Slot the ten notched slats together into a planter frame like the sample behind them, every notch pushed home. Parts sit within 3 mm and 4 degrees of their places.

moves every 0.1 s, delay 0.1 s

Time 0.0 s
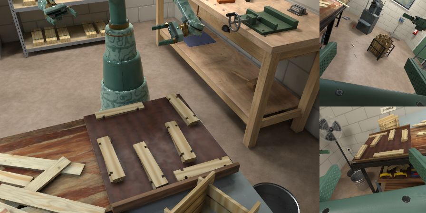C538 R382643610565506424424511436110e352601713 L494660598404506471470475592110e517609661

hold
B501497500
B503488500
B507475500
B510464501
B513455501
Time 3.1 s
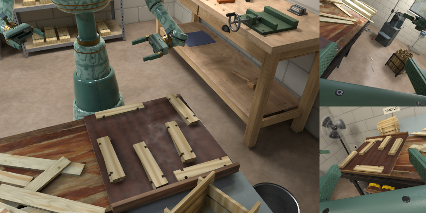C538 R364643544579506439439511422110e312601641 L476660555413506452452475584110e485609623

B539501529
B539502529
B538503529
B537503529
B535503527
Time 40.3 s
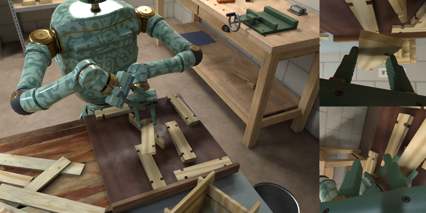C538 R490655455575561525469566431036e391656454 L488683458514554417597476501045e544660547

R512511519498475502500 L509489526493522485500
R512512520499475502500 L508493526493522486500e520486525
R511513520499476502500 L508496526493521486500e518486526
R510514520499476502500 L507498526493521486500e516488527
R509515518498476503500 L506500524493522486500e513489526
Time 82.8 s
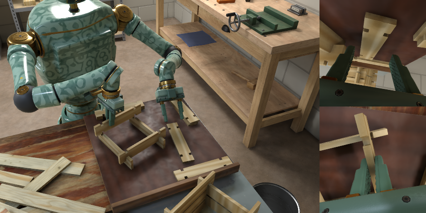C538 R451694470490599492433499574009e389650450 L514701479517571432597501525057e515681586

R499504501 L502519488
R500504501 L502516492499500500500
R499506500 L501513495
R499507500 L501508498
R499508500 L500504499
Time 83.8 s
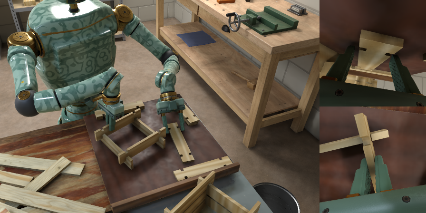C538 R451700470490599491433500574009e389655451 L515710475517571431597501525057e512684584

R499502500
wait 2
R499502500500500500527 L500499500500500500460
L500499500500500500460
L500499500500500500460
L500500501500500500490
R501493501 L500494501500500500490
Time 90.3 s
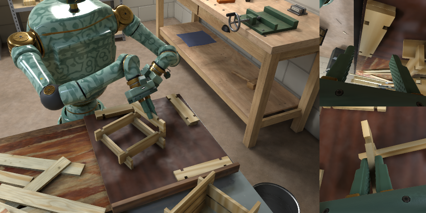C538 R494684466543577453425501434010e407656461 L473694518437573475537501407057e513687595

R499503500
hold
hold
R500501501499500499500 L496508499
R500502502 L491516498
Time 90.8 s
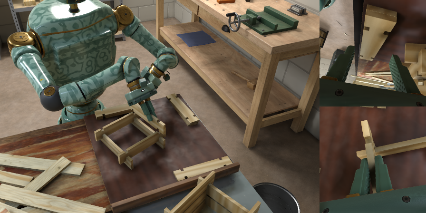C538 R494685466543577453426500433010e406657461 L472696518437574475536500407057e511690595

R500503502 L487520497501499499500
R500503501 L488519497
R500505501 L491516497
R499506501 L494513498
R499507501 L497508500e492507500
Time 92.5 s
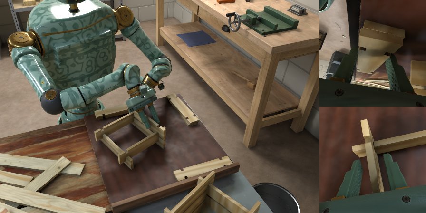C538 R494693467543576452426500433036e406662462 L466707517438574475537501407045e503698595

R500492501 L500493500500500500490
R501481502 L500483501500500500490
R502471505503503497500 L502473501502495502500
R502467508508507493500 L504467501506487506500
R502468510511510490500 L506465502508481509500e515485505
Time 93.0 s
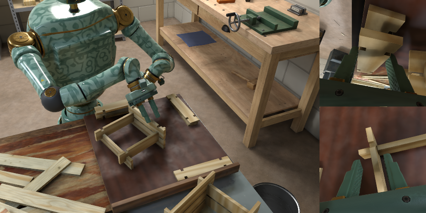C538 R495683468545577454423507437036e407657462 L468698517438573473545506411045e509692595

R502471511512511489500 L507468502510477510500e513487508
R501475513512512488500 L509470502511475511500
R499476515512511488500 L512471503511475511500
R497477518511511489500 L516471504511475511500
R495478520511511489500 L518471505511475511500
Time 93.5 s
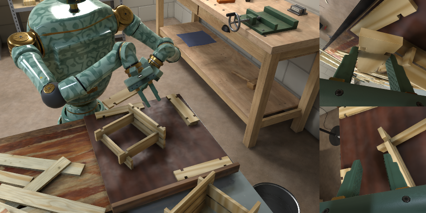C538 R495670475552576461416535458036e408653462 L473682518439568460575532442045e517683601

R493481522512511489500 L520472505511475511500
R492484522512511489500 L521474506511476511500e511480516
R491486522512511489500 L522476506511476510500
R492489523512511489500 L522478505511475510500
R493493521511510490500 L520481504510475510500
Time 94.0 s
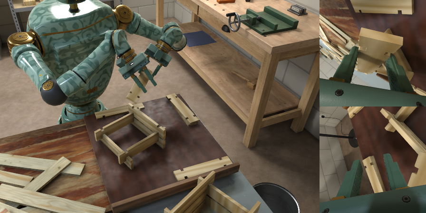C538 R491662486559573466420557482036e409651461 L484670521447567449583553484045e522674608

R495497520510509491500 L518485504510475511500
R498500517509508493500 L515489504510477510500
R502503515506505495500 L511492503509479509500
R505507512503503497500 L507495502507484507500
R508510510e508511509 L504497501505489505500
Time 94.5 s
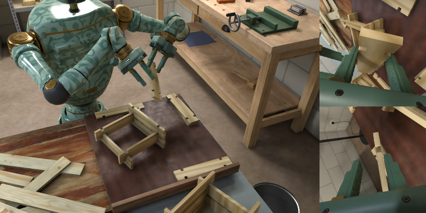C538 R490662495564570468427568502036e410651463 L492664522458569441570566528045e525663616

R508509507 L502498500503494503500
L500499500
hold
hold
hold
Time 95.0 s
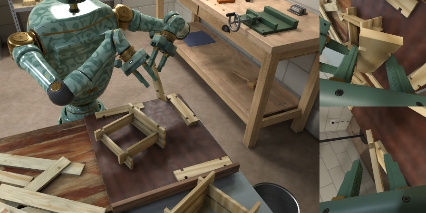C538 R493665497564570468427568503036e413654465 L492663522460570441565567535045e526661617

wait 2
B500502495
B501506485
B501510473
B502514463
B502517454
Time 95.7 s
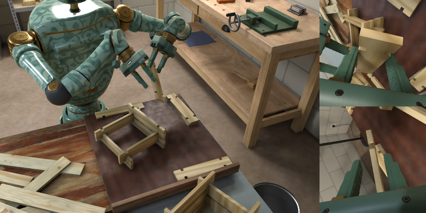C538 R490665493562570464427568507036e408654466 L492664519457570443567567532045e531661609

B503521445
B504524436
B504526430
B504528425
B505530421
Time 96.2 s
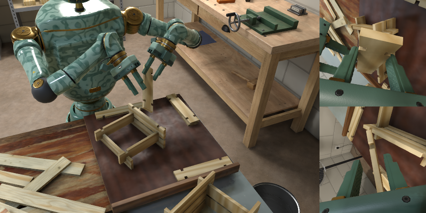C538 R480665481554570453430568521036e395654470 L487663505446570453572567518045e542661588

B506530419
R500500500 B506532419
B505533420
B503533425
B502529428
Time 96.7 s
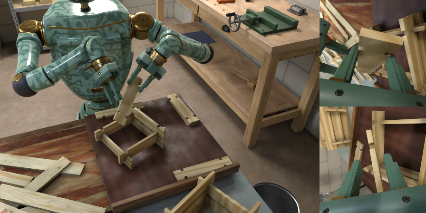C538 R460665465538570439440568541036e375654480 L473664487435570471574567496045e551661550

B503525430
B504521436
B505519444
B504516453
B503513463
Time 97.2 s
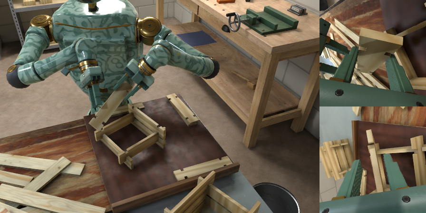C538 R443665459522570432451568554036e364654494 L461664477430570487571567479045e551661520

B502509474
B501505486
hold
hold
hold
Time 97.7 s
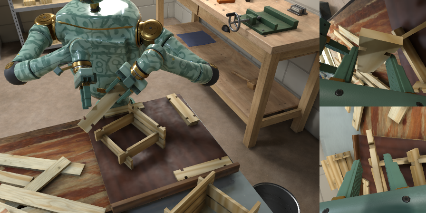C538 R436665457516570430456568558036e361654499 L455663474429570493569567473045e549661509

hold
hold
R500498501 L500498501
Re501501496 Le500502496
Re501502493 L500498501e500505493
Re501503491 Le500507491
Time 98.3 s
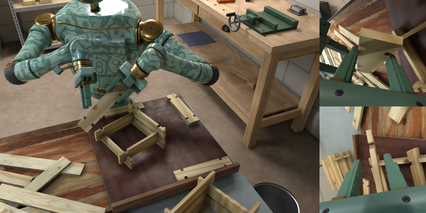C538 R436664458517570430456569558036e361654498 L456663474429570493569567473045e549661508

R500497500e502502491 Le500507490
Re502502490 Le499508489
Re501501490 Le499509488
Re501501490 Le499509489
R500500501e501501492 Le499508490
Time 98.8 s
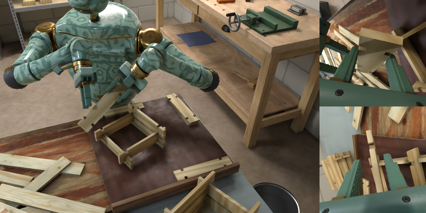C538 R436664458516570430456568558036e361656492 L456663474429570493569567473045e549667502

Re501501493 L499499501e499506492
R500500501e500501495 L499500501e499505494
Re500500497
hold
hold
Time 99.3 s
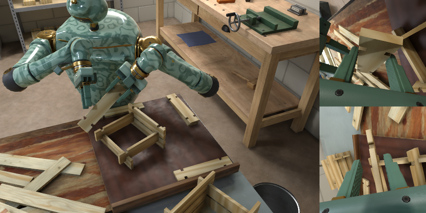C538 R436665458516570430456568558036e362656490 L456663474429570493569567473045e548669499

hold
hold
R504505498
R508509496500499499497
R511512496
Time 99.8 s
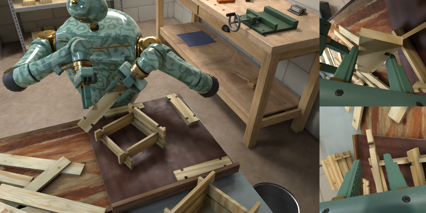C538 R437665457516570430456568558036e362657490 L455663474429570493569567473045e548669499

R511512496500500499494
R508508498
R504504499500500500472
hold
hold
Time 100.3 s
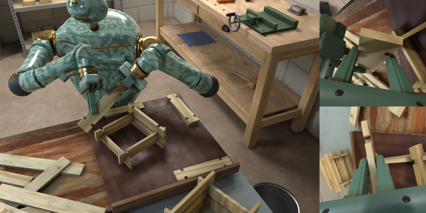C538 R441670455518570431456569558010e366662490 L456664474429570493569567473045e548669499

hold
L500499501500500501516
hold
hold
hold
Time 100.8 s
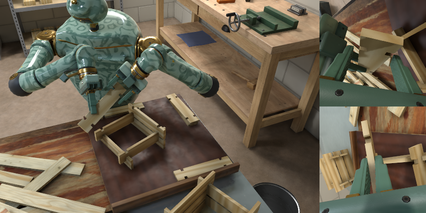C538 R441670455517570431456569558010e366662490 L456663474429570493569568473061e548669499

L500499500
L503496501
L507493502
L512488502
R500499501500499500500 L515485502
R497497501499496502500 L516487501
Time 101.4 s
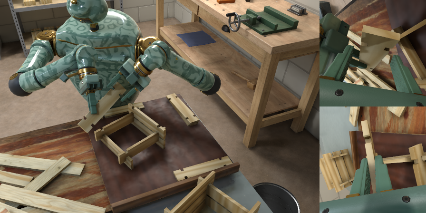C538 R441670455518570431456569558010e366662490 L460659474429570493569568473061e551666501

R493495502498492505500 L517491500
R492497502496487508500 L520498497498501499500
R492502501496482511500e489516503 L524505494497503499500
R493506500495479513500 L531512490494505498500
R493508499494478514500 L537518487491507497500
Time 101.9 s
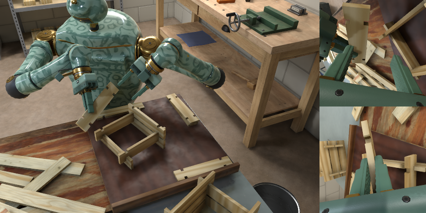C538 R438670456524569432435564542010e362665490 L470659472429570493568566469061e556664508

R495510498494478513500 L542524484487509496500
R497512496495478513500 L547527481485511496496e514499532
R501513495495479513500 L550528479485511495500
R505512494495480513500 L551528478486511495500
R509510493495481512500e505512502 L551527477487510495500e505500515
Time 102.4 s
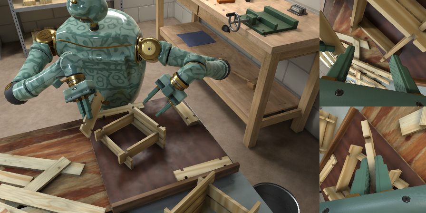C538 R437677453534569437411546502010e356676493 L496673461431572488563550441057e565663527

R513509492495481511500 L552526476487510496500e500513505
R518507490495481511500 L553524476487510496500e497519498
R521505490495481512500 L553523476487510496500e495518493
R525504490495481512500 L553521475487510496500e492518487
R528503489495480512500 L553519474486510496500e489517480
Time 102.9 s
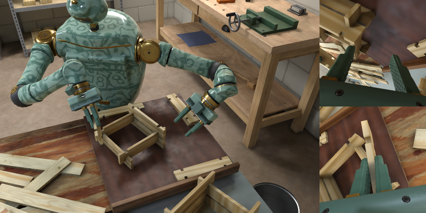C538 R446680449540572443408527470010e362678493 L521684449433572484554532422057e564669527

R531503488495478513500 L552518473485511495500e486515475
R533502488494478513500 L550517474484512495500
R532503489495480511500 L546517476485511495500
R528505491496484509500 L538517479487509496500
R519509494497491505500 L525517486492506497500
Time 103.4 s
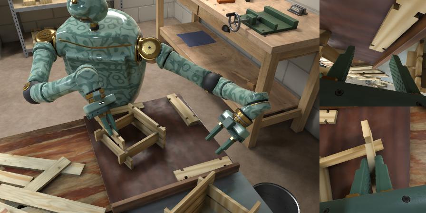C538 R462682442543577452422505437010e376672492 L548694436434571477538506408057e557675514

R510511497498497502500 L512515492497503498500
R503507499 L504509496
hold
hold
hold
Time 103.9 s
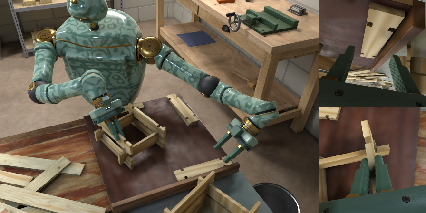C538 R466686441543577453426501433010e381672492 L553699433434571477534500406057e552674506

hold
hold
hold
L499499500
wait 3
R498500500500499500500 L494506498
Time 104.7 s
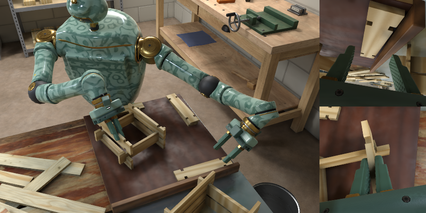C538 R466686441543577453426501433010e381672492 L553699433434572476534500406057e552675506

R497500500 L488513496499500499500
R498501500 L486518494
R499501501 L487518495
R500503501 L489517497500501500500
R500506500 L491521498
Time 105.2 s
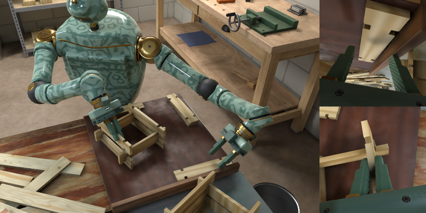C538 R465686441544577453426501432010e380673492 L549704431435571474535498406057e551679507

R500509498 L492523498
R500511497500500501500 L493524498
R501514497
R501515496
R501515496
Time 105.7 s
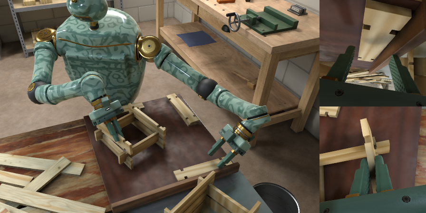C538 R465688442544576452427500432010e380675493 L548704431435571471535493407056e551681508

R501513496
hold
hold
hold
R501503496
R501498496
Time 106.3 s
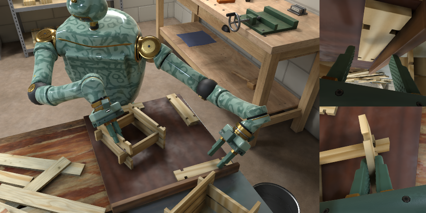C538 R465690442544576452426500432010e379676493 L548704430435570471535493407056e551681508

R501492496
R501488496
R501488497
R501490497
R502494497
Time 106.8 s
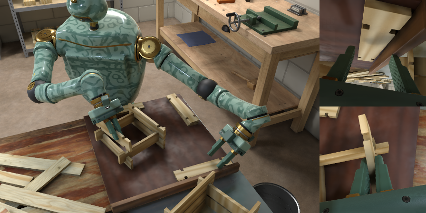C538 R465685442543577453426500432010e380672492 L548704430435570471535493406056e551681508

hold
hold
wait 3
R501503495
R502505493
hold
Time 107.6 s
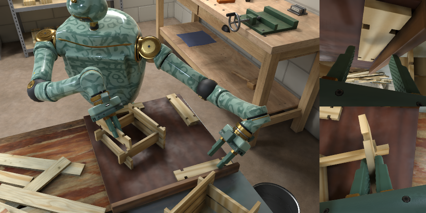C538 R465684441543577453426500432010e381671492 L548704430435570471535493406056e551681508

hold
R501503496
hold
hold
R501505497502500501500
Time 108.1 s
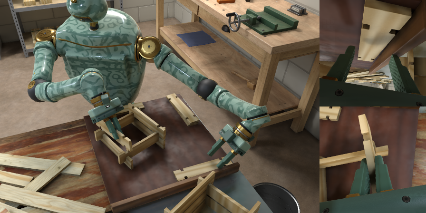C538 R465685441543577453426500432010e381672492 L548704430435570471535493406056e551681508

R501509498505501503500
R500511498506501504500
R500510498505501504500
R500507497503500503500
hold
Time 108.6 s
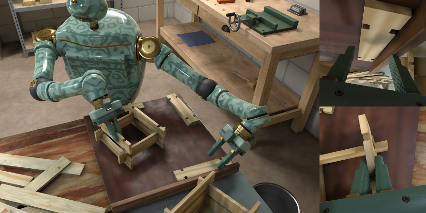C538 R465688441538582458426500433010e383670492 L548704430435570471535493406056e551681508

hold
R501503497
R502504497501501500500
R502505497
R501505497501500501500
R501507497
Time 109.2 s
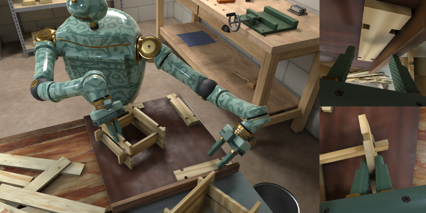C538 R465689441538583458425501433010e384670492 L548704430435570471535493406056e551681508

R501508497
R501510497
R501511497
R501512497
R501511497
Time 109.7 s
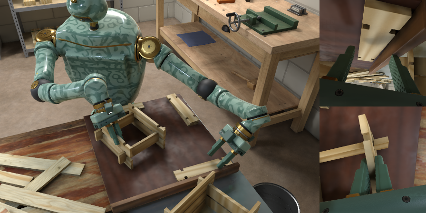C538 R465692441538583458425500433010e384672492 L548704430435570471535493406056e551681508

R501509497
R501507497
hold
hold
R501505496501500500526
